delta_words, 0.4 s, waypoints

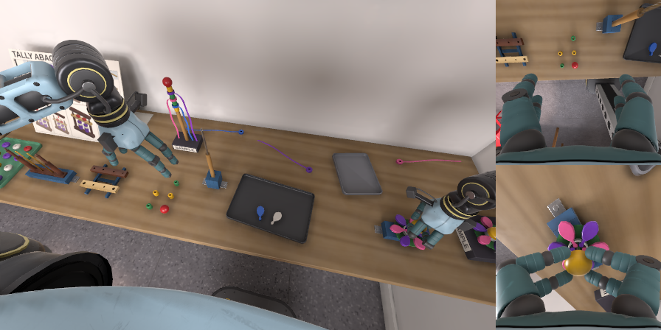R 463 588 198, 0 100 0, 65 0 76, 16, tips 19 -17 108, 19 16 108, -19 16 107, -19 -15 108. L -241 401 293, 0 100 0, 97 0 -24, 112, tips 19 66 131, 19 -66 131, -19 -66 131, -19 66 131. Base. Camera 645, 0 82 57, 100 0 0

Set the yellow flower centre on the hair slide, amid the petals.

R down 3 tipaway 0 close 2t500501500i500498499m500499499r500502499 L right 0 tipaway 0 B500500500
